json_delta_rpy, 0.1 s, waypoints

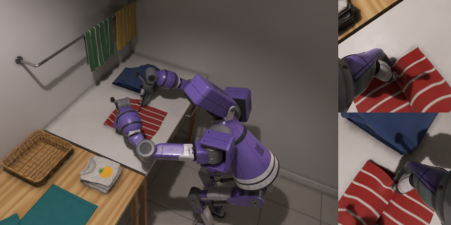R 663 -118 858, 13 65 -75, 10 -76 -64, 0, tips 16 48 122, 22 55 126, 4 50 123, -12 48 122. L 663 100 858, 13 -65 -75, -11 -76 64, 0, tips 14 -46 121, 17 -56 125, 4 -54 123, -13 -52 122. Base. Camera -8 1027 2032, 27 -67 -69, -90 -42 5

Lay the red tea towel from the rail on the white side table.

{"right": {"position": {"x": -6.2, "y": 0.6, "z": -4.3}, "rotation": {"roll": -0.6, "pitch": 1.9, "yaw": 0.1}, "thumb": {"thumb_x": 3.9, "thumb_y": 25.8, "thumb_z": -15.1}, "index": {"index_x": -2.6, "index_y": -20.7, "index_z": -10.0}, "middle": {"middle_x": 0.7, "middle_y": -5.0, "middle_z": -3.1}, "ring": {"ring_x": 0.0, "ring_y": 0.4, "ring_z": 0.0}}, "left": {"position": {"x": -6.0, "y": 0.2, "z": -4.7}, "rotation": {"roll": 0.4, "pitch": 2.0, "yaw": 0.0}, "thumb": {"thumb_x": 6.1, "thumb_y": -25.8, "thumb_z": -14.9}, "index": {"index_x": 3.0, "index_y": 20.3, "index_z": -9.2}, "middle": {"middle_x": 0.4, "middle_y": 4.3, "middle_z": -2.7}, "ring": {"ring_x": 0.0, "ring_y": 0.1, "ring_z": 0.0}}, "base": {"forward": 0.3, "left": -0.1, "turn_left": 0.0}}
